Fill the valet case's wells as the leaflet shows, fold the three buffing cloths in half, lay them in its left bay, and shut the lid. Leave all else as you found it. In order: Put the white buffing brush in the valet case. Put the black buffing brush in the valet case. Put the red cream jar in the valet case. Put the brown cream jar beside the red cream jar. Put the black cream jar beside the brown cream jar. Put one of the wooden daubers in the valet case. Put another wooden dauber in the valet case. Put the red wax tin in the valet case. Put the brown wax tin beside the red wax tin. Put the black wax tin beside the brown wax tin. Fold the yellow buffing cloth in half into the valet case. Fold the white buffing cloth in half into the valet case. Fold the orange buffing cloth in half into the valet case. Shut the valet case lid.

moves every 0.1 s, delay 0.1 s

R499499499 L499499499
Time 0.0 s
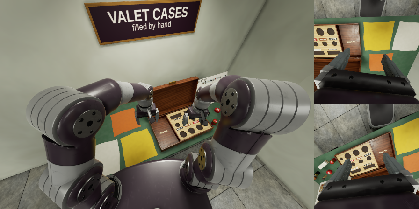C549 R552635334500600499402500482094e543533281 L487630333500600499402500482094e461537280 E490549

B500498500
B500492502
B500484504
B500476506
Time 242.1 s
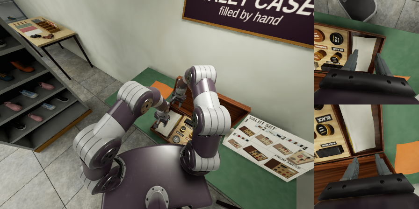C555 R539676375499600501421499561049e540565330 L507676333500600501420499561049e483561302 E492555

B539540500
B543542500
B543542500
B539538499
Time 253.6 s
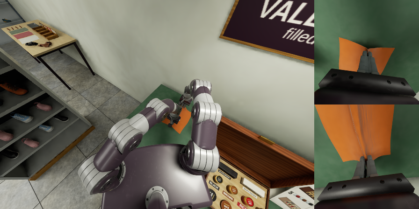C555 R562704388500600500419500558009e554595343 L532705345500600500419500558002e499596312 E492555

R499476498 L499475499
R499476499 L499475498
R499476499 L499476499
R498476499 L498477499
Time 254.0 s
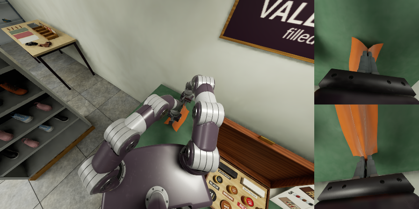C555 R562694389501600500419500558009e554587341 L532694345500600500419500558002e498588310 E492555

R497477499 L497478499
R495479499 L494480498
R492482498 L491482498
R489485498 L488485498
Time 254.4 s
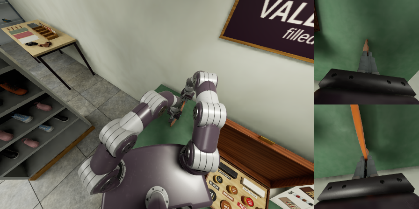C555 R561686388501600500419501558009e553580338 L530686345500600500419500558002e496580309 E492555

R486487498500501500500 L486487499
R484490498 L483490499
R481491498 L480492498
R478494497 L477494497
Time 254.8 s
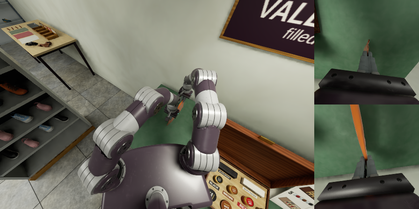C555 R555681388501600500419501559009e550576337 L524681345501600500419500558002e492574308 E492555

R477495497 L476494498500501501500
R477495498500501501500 L476495498
R477494498 L476495498
R477495498 L476495499
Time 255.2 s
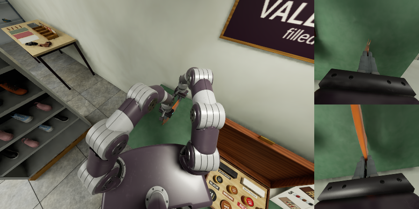C555 R546679388500600499420501560009e545574336 L515679345500600500419500559002e487570308 E492555

R477495497 L475496498
R477495497 L475496498
R477494498 L476495498500501500500
R477495498500501500500 L476495497
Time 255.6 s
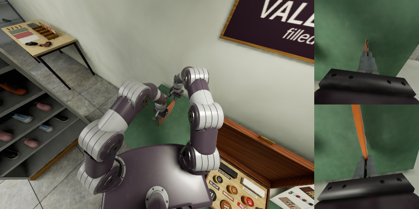C555 R536677387500600499420500560009e539573335 L505677345500600500420500559002e482566308 E492555

R477495498 L477495498
R480496498 L479496498500500501500
R484496498 L482497498
R488497498 L487497499
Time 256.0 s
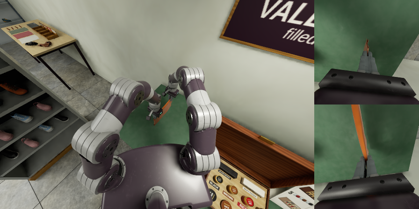C555 R528676387500600499420501561009e535572335 L496676344500600500420500560002e476562307 E492555

R492497498 L491498499
R496498498 L495498499
L498499499
hold
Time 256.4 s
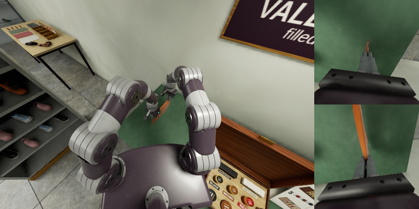C555 R525675386500600499420501561009e533571334 L493675344500600500420500560002e474561307 E492555

L500499499500501500500
hold
hold
hold
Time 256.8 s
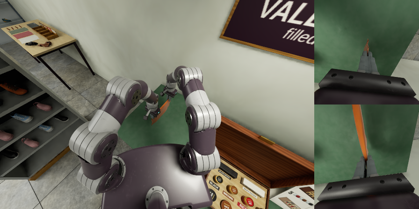C555 R525675386500600499420501561009e533571334 L493675344500600500420500561002e474561307 E492555

hold
hold
hold
R500500499
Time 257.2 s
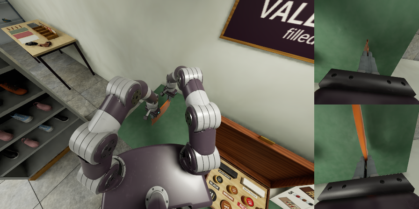C555 R525675386500600499420501561009e533571334 L493675344500600500420500561002e474561307 E492555

hold
R500499499
hold
hold
hold
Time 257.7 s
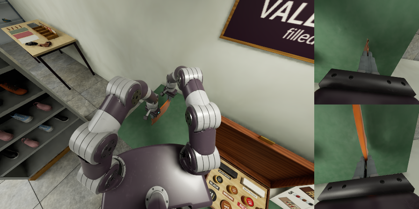C555 R525675386500600499420501561009e533571334 L493675344500600500420500561002e474561307 E492555

hold
B497500500
B488499500
B475498500
L500498495 B462497500
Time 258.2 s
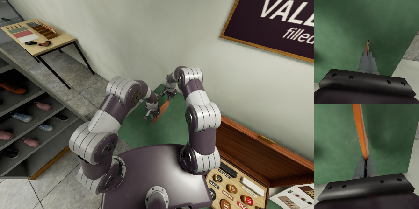C555 R525676385500600499420501561009e533571333 L493676343500600499420500561002e474561306 E492555

B451497500
B443496500
B438495500
B435495500
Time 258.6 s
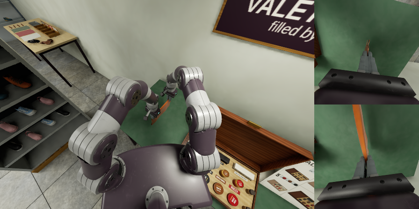C555 R525675386500600499420500561009e532571337 L493675344500600500420500561002e474561310 E492555

B436496500
B440496500
B447496500
B456497500
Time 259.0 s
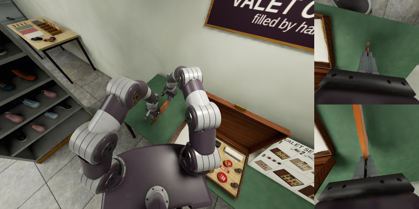C555 R525675387500600500420500561009e532571338 L493675345500600500420500561002e473561311 E492555

B467498500
R499501502500500500500 B480498500
B491498500
R499501502 B491492500
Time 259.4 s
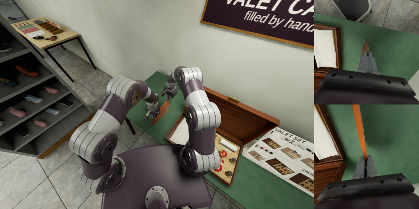C555 R525675387500600500420500561009e532572337 L493675345500600501420500561002e474561310 E492555

B483482500
B472471500
B463464500
B458459500
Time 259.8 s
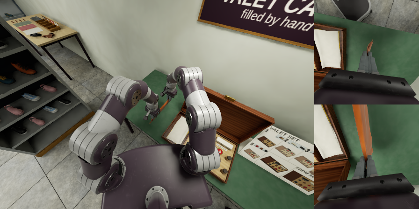C555 R526676385501600499420501561009e535571331 L494676343501600499420501560002e477561304 E492555

B459459501
B463463501
B471472500
B481482500
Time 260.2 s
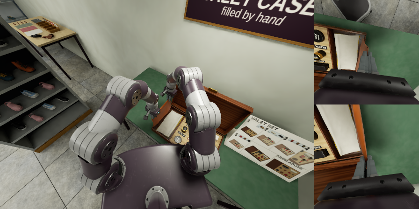C555 R524675387500600500420500561009e529571337 L492675345499600500420499561002e471561310 E492555

hold
hold
hold
hold
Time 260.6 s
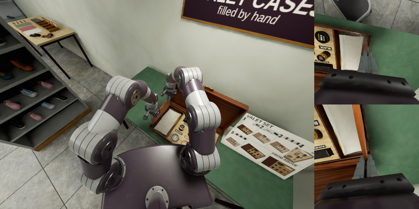C555 R525675386500600500420500561009e532572335 L492675345500600500420500561002e474561308 E492555

hold
hold
hold
hold
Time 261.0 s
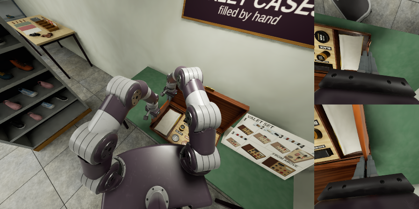C555 R525675386500600500420500561009e532571334 L493675344500600500420500561002e474561307 E492555

hold
hold
hold
hold
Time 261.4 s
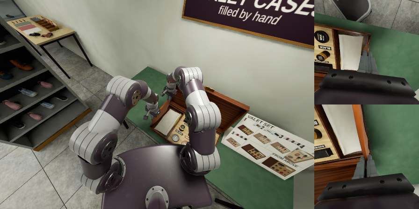C555 R525675386500600500420500561009e533571334 L493675344500600500420500561002e474561307 E492555

hold
hold
hold
hold
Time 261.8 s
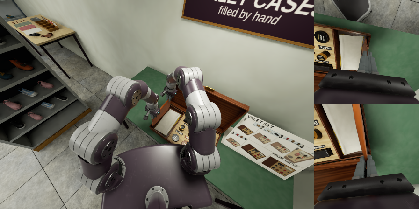C555 R525675386500600500420500561009e533571334 L493675344500600500420500561002e474561307 E492555

hold
hold
hold
hold
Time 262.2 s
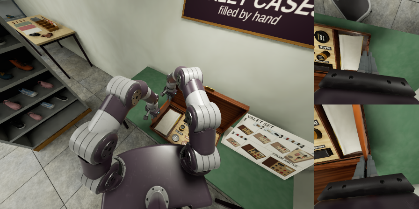C555 R525675386500600500420500561009e533571334 L493675344500600500420500561002e474561307 E492555

hold
hold
hold
hold
